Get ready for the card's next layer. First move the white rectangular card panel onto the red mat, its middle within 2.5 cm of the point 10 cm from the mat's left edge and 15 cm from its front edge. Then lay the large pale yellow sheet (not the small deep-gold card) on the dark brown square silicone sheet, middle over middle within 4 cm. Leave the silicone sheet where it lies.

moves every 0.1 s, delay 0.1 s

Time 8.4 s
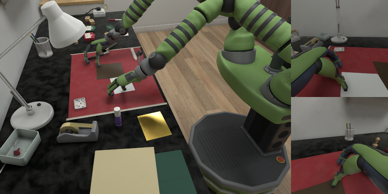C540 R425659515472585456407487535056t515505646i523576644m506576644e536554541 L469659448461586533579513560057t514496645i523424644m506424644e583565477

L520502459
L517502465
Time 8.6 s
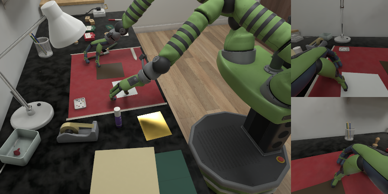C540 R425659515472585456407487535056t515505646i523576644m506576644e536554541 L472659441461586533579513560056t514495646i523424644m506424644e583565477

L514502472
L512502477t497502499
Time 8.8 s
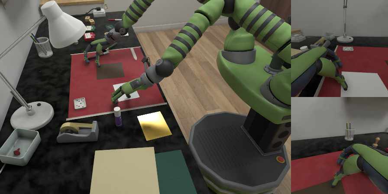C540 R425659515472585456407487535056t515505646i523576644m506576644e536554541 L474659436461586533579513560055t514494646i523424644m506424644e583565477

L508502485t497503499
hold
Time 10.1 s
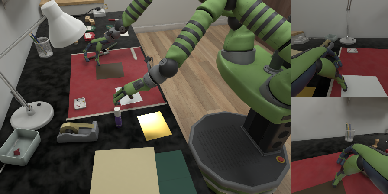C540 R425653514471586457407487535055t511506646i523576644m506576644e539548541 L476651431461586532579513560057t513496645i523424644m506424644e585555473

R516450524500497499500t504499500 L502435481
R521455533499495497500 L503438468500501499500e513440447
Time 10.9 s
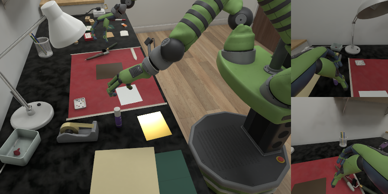C540 R439630537481587454404493526056t515505646i523576644m506576644e560541575 L478625405469588536585508553055t515494646i523424644m506424644e586529437

R530471548499493496500 L506498422502508496500e477507445
R529472547499493496500 L505500422501508496500e475512447
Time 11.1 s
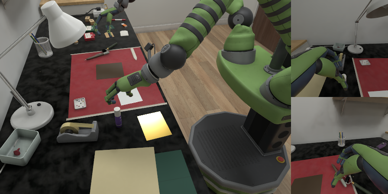C540 R444626544484587453403495523056t515505646i523576644m506576644e566541583 L479624393472588538587506549055t515494646i523424644m506424644e583530428

R526476542498494497500 L505504423501508495500e474518448
R523479536498495497500 L505509425499509495500e473523448
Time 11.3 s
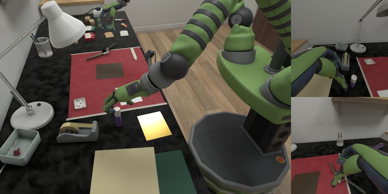C540 R448621552488587453402497519056t515505646i523576644m506576644e571542588 L480624381476589539589504545055t515494646i523424644m506424644e579532420

R518484527499496498500 L504515429494511495500e474527454
R513487519499497498500 L504519434488513495500e476529463
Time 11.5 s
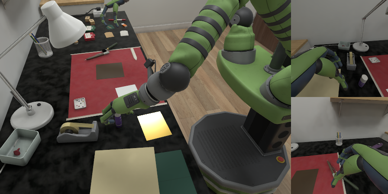C540 R452618557490587451401498517056t515505646i523576644m506576644e574543592 L481626369481590540591501541055t515494646i523424644m506424644e575536413

R509492511 L503524441483515495500e477529471
R505496506 L503527447481515495500e479529477
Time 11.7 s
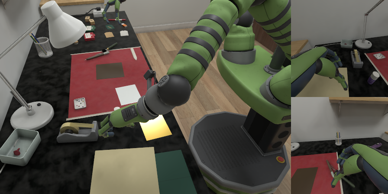C540 R454617560492587451401499515056t515505646i523576644m506576644e576543593 L481629359486592535594501534055t515494646i523424644m506424644e571540408

L503529453480515496500e481528481
L503530458481514496500
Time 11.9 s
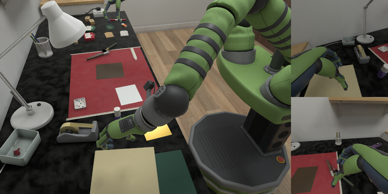C540 R454616561492587451401500515056t515505646i523576644m506576644e576543593 L482633350492596527597501526055t515494646i523424644m506424644e568544404

L503529464482513496500
L502526469484511497500
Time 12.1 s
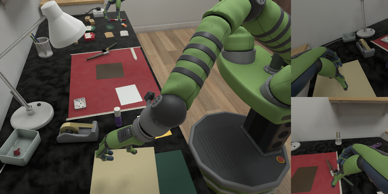C540 R454616561493587451401500515056t515505646i523576644m506576644e576543593 L482638343495598517598502518055t515494646i523424644m506424644e566548402

L502521476487509497500
L502516481490507498500
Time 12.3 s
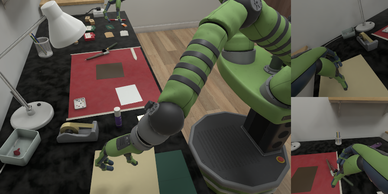C540 R454616561493587451401500515056t515505646i523576644m506576644e576543593 L483643338498600509599501512055t515494646i523424644m506424644e564551400

L501510488
hold
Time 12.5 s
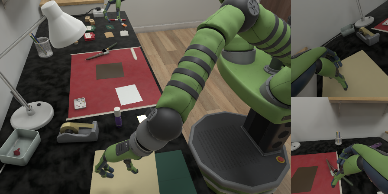C540 R454616561493587451401500515056t515505646i523576644m506576644e576543593 L483645335500600503600500508055t515494646i523424644m506424644e563553400

L501501497499501500500
hold
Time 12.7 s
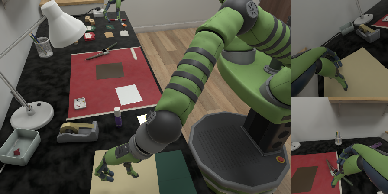C540 R454616561493587451401500515056t515505646i523576644m506576644e576543593 L483646334500600502600500507055t515494646i523424644m506424644e563553399

hold
Lt500503500i500496500
Lt500515497i501481499m500490500
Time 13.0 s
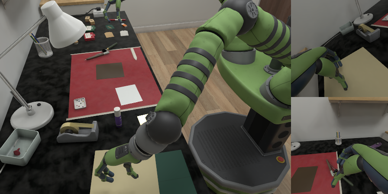C540 R454616561493587451401500515056t515505646i523576644m506576644e576543593 L483646334500600502600500507055t515494646i523424644m506424644e563553399

Lt501528493i500468495m500471496
Lt500547482i500456488m500458491
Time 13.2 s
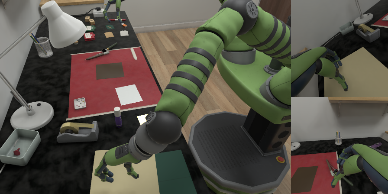C540 R454616561493587451401500515056t515505646i523576644m506576644e576543593 L483646334500600502600500507072t515502645i524413644m506418644e563553399

Lt501538484i499461486m500454484
Lt500525488i500475489
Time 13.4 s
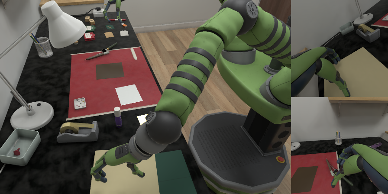C540 R454616561493587451401500515056t515505646i523576644m506576644e576543593 L483646334500600502600500507118t515530636i523384636m506389638e563553399

Lt500514491i500488493m500484491
hold
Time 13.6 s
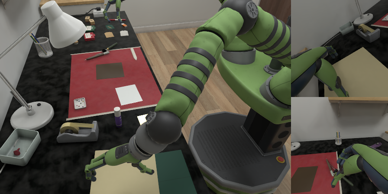C540 R454616561493587451401500515056t515505646i523576644m506576644e576543593 L483646334500600502600500507118t516545628i523369629m506368628e563553399

hold
Rt500494499i500506500m500505500 L501508500
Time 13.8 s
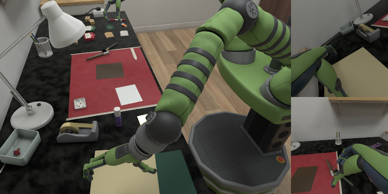C540 R454616561493587451401500515056t515505646i523576644m506576644e576543593 L483646334500600502600500507118t515550624i523366627m506366627e563553399

Rt500489498i500511500m500511500 L501517501e494510500
Rt500484497i500516500m500516500 L501529502e492515499
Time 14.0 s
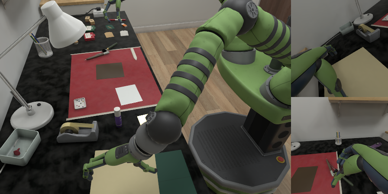C540 R454616561493587451401500515061t515503645i523579644m506579644e576543593 L483647334500600502600500507118t515551624i523366627m506366626e563554399

Rt500484500i500517500m500517500 L500535503e490519499
Rt500486500i500517500m500517500 L500539503
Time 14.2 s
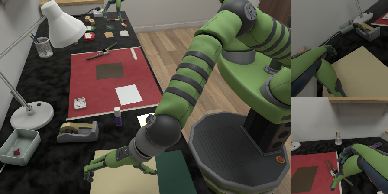C540 R454616561493587451401500515082t515493644i523590644m506590644e576543593 L483651334500600502600500507118t515551624i523366627m506366626e561556399

Rt500482497i500517500m500517500 L500538502500499500500
Rt500485496i500512500m500513500 L501535501
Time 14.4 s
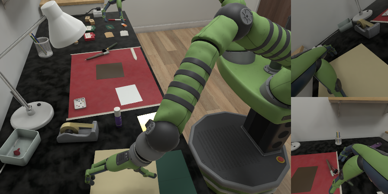C540 R454616561493587451401500515101t515485645i523601644m506600644e576543593 L483658335500600502600500507118t515551624i523366627m506366626e560559398

L501529501
L501523500
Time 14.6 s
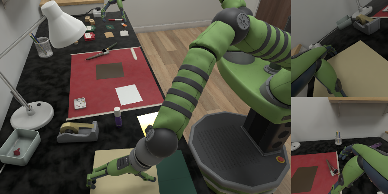C540 R454616561493587451401500515118t515475642i523609644m506609644e576543593 L483663335500600502600500508118t515551624i523366627m506366626e559562397

L501516500
hold
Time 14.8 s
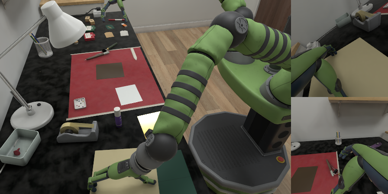C540 R454616561492587451401500515118t515473641i523610644m506610644e576543593 L482666335499600502600501508118t515551624i523366627m506365625e559562397

L502510500m500500502
Lm500500502
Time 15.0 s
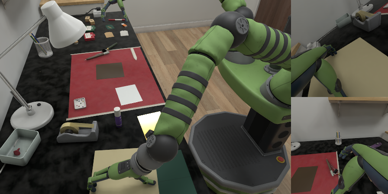C540 R454616561492587450401500515118t515472641i523610644m506610644e576543593 L482666335499600501600501508118t515551623i523366627m506365625e559562397

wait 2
L504510500t500499501i500501501m500501503
L505509500t500496505i500505504m500505506
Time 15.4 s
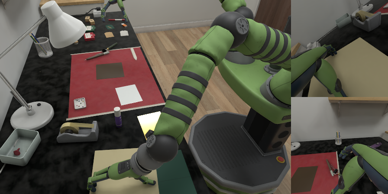C540 R454616561493587451401500515118t515472641i523610644m506610644e576544593 L482666335498600501600501508118t515551623i523366627m506365625e559562397

L506508501
L508508501i500505504
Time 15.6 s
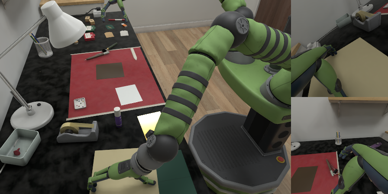C540 R454616561493587451401500515118t515472641i523610644m506610644e576544593 L483665335498600501600502508118t515550625i523367628m506365627e559562397

L508508501t500495505i500506505m500507505
R501498499 L509508501m500508505
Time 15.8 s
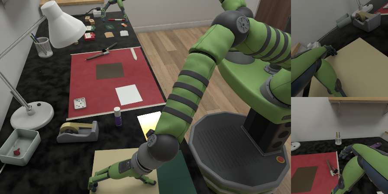C540 R454616561493587451401500515118t515472641i523610644m506610644e576544593 L483665335499600501600501508118t515549626i523367629m506364628e559561397

Li500508505
Lm500504501
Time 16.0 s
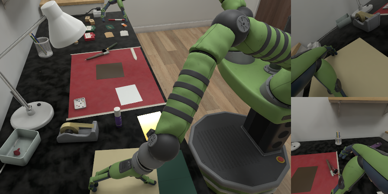C540 R454616561493587451401500515118t515472641i523610644m506610644e576543593 L484665335499600502600501508118t515549627i523367630m506364629e559561397

Li500505502
L505509500
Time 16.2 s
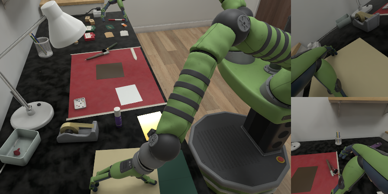C540 R454616561493587451401500515118t515472641i523610644m506610644e576543593 L484665335499600502600501508118t515549627i523366630m506364628e560560397

Lt500498502
Lt500495503i500511504m500507502
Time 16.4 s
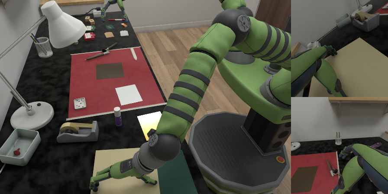C540 R454616561493587451401500515118t515472641i523610644m506610644e576543593 L484665335499600502600501508118t515548627i523366629m506364628e560561397

Lt500489508i499516507m500510503
Lt500482511i499521507m500512503
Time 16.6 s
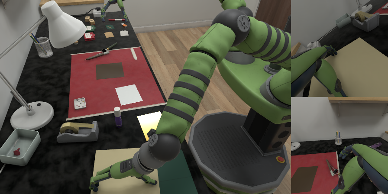C540 R454616561493587451401500515118t515472641i523610644m506610644e576543593 L484665336499600502600501508118t515549626i523367630m506366628e560560397

Lt500482512m500511503
L505509500t500482511
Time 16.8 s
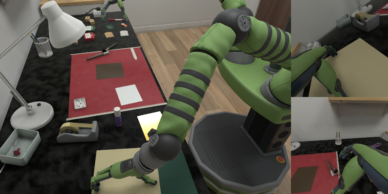C540 R455616561492587451401500515118t515472641i523610644m506610644e576543593 L484665336498600502600501508118t515546628i523373632m506373630e560560397

Lt500484510i500515506
hold
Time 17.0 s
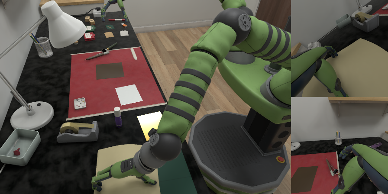C540 R454616561493587451401500515118t515472641i523610644m506610644e576543593 L484664336499600502600501508118t514544629i523375632m506375630e560560397

hold
Lm500502501
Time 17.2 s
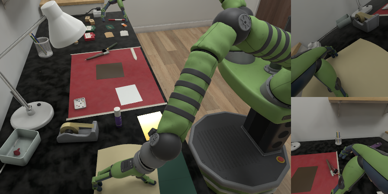C540 R454616561493587451401500515118t515472641i523610644m506610644e576543593 L485664336499600502600501508118t514543630i523375633m506376631e560560397

Lt500486509i499515505
Lt500486509m500502502
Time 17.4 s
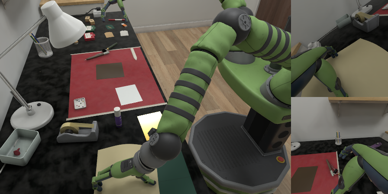C540 R454616561493587451401500515118t515472641i523610644m506610644e576543593 L485664336499600502600501508118t514542631i523375633m506376631e560560397

Lt500485509m500503502
Li499515506m500503502
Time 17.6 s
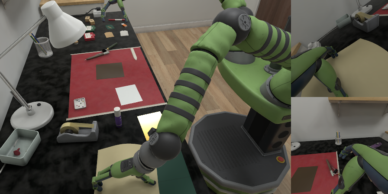C540 R454616561492587451401500515118t515472641i523610644m506610644e576543593 L485664336499600502600501508118t514542632i523376633m506377631e560560397

Lt501484509i500515506m500503502
L505512499t501483509i500516506m500503502
L506510500t501483509m500504502e498504502
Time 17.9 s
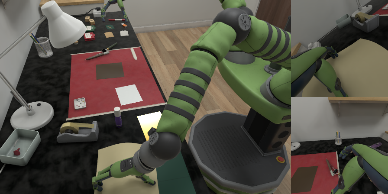C540 R454616561492587451401500515118t515472641i523610644m506610644e576543593 L484664336499600502600501508118t514541632i523377634m506377633e560560397

L507507500t501483509i499516505e498503503
L508505500t500484509i499516505m500503502
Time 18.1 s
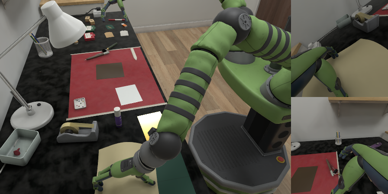C540 R454616561492587451401500515118t515472641i523610644m506610644e576543593 L485663335499600502600500508118t514539634i523379635m506379633e560560398

L510503500t500484508i499515505m500503502
L512501501t500484508i499515505
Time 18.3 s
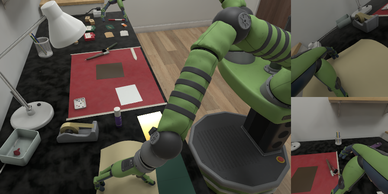C540 R454616561493587451401500515118t515472641i523610644m506610644e576544593 L486663336500600502600500508118t514536636i523381637m506381635e560559398

L514500501t501484507i500514504m500503501
L515499501t501484507i500513504m500503502
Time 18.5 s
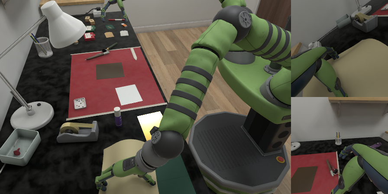C540 R454616561493587451401500515118t515472641i523610644m506610644e576543593 L487662336500600502600500508118t514532639i523386639m506383636e561557398

L515498501t501487505
L515498501t501484505i499514505m500508505
